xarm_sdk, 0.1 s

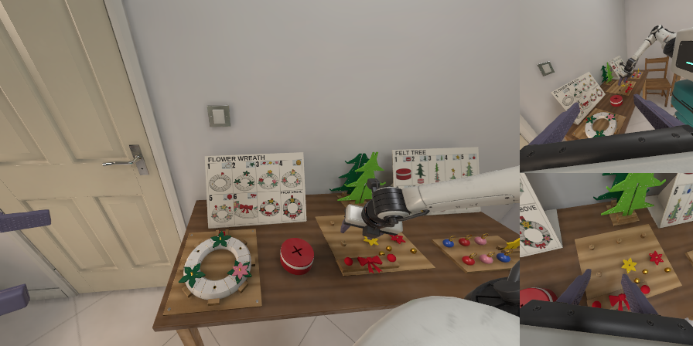R 305 -574 882, 29 -41 -87, -82 -57 0, 72. L 437 97 1164, 3 -96 -28, -100 -2 -3, 128. Base. Head -36 30. Camera 143 -53 1365, 70 -51 -50, -59 -81 0
right.set_servo_cartesian([304.6, -573.7, 881.7, -179.7, -30.0, -55.1])
right.set_gripper_position(478)
left.set_servo_cartesian([437.3, 97.4, 1164.4, -174.7, -73.6, -94.0])
left.set_gripper_position(850)
base.move(0.0, 0.0, 0.0)
head.move(-35.9, 30.1)

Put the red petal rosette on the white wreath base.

right.set_servo_cartesian([283.8, -623.2, 881.6, -180.0, -30.6, -61.4])
left.set_servo_cartesian([437.4, 97.4, 1164.3, -174.8, -73.6, -93.9])
base.move(-0.2, 0.1, 0.0)
head.move(-35.8, 30.1)
